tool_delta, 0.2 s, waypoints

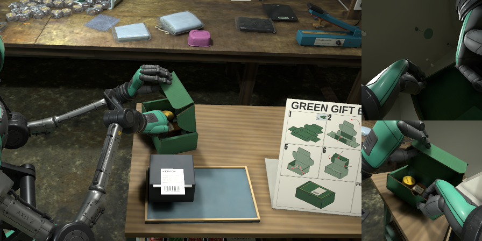R -38 775 870, 3 94 33, 84 -21 51, 0, tips 16 39 123, 17 51 124, 7 45 63, -10 43 56, -22 42 50. L -3 651 966, 99 -8 -7, 9 98 18, 0, tips 16 -41 124, 23 -54 125, 5 -54 125, -13 -52 122, -27 -50 109. Base. Camera 1639, 4 64 77, 100 -6 0

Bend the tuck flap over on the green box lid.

R497499509501500500500t501528486i506471483m500500500r500500500l500500500 L499496503488502494500t502471485i496520490m500512494r502510495l500499500 B500500500
